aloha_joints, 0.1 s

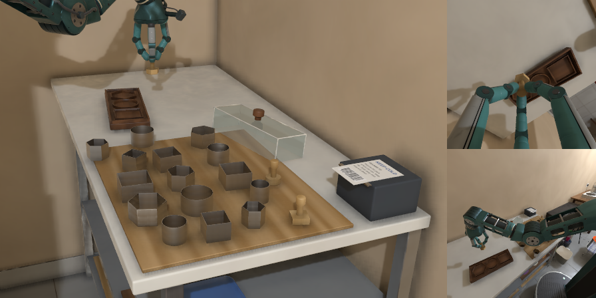R joints 1 52 61 -18 -77 -154, 686 -46 154, 0 0 -100, -88 48 0, 13, tips 0 -14 152, 13 7 152, -13 7 152. Torso joints 667. Camera -629 -808 541, 85 35 -40, 39 -92 2
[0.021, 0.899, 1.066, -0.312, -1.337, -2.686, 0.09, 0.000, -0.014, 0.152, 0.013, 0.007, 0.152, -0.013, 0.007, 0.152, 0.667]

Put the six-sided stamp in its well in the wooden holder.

[-0.044, 0.877, 1.112, -0.253, -1.338, -2.764, 0.00, 0.000, -0.009, 0.149, 0.006, 0.003, 0.148, -0.006, 0.001, 0.148, 0.667]
